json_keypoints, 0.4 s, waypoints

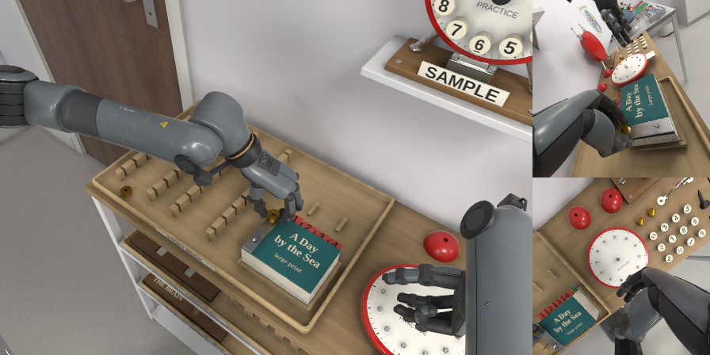R 533 -314 168, -28 81 -52, 16 -50 -85, 45, tips 17 16 123, 26 78 125, 6 78 124, -13 40 66. L 550 -52 101, 0 2 -100, -48 88 1, 17, tips 17 -31 123, 25 -64 124, 6 -63 124, -13 -42 57. Base. Camera 193 -340 727, 50 43 -75, 67 -74 2
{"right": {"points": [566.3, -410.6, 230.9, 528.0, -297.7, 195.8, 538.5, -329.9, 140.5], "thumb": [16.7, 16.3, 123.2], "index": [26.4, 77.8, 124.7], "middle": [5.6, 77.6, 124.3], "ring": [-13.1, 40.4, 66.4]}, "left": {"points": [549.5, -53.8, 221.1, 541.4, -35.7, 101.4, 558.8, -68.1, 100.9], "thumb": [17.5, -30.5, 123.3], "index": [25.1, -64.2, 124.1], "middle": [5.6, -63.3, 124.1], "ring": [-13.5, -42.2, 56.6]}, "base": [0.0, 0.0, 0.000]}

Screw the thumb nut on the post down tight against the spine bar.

{"right": {"points": [566.8, -410.8, 230.6, 528.5, -297.9, 195.5, 539.0, -330.2, 140.1], "thumb": [16.8, 16.1, 123.2], "index": [26.1, 77.9, 124.6], "middle": [5.6, 77.7, 124.3], "ring": [-13.2, 40.4, 66.5]}, "left": {"points": [551.4, -53.4, 219.8, 554.9, -41.8, 99.9, 548.1, -62.6, 99.7], "thumb": [18.1, -43.2, 119.6], "index": [24.2, -57.5, 122.8], "middle": [5.6, -57.8, 122.2], "ring": [-13.3, -41.8, 56.8]}, "base": [0.2, 0.0, 0.000]}
